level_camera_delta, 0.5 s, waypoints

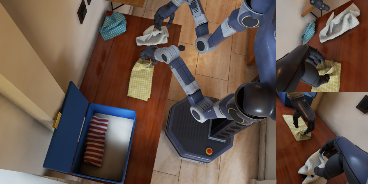R 166 1117 840, -7 97 -24, -88 -18 -44, 40, tips 15 19 125, 21 74 125, 4 74 125, -12 75 121, -27 77 109. L 93 1168 660, -15 99 -9, 49 -1 -87, 36, tips 15 -21 124, 21 -72 126, 4 -73 126, -13 -73 122, -28 -75 109. Base. Camera 1233, 2 93 37, 100 -2 0

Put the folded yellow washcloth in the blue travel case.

R500500500500500500499t500500500m500500500l500500500 L486478482504528494499t500500500i500500500m500500500r500500500l500500500 B500500500
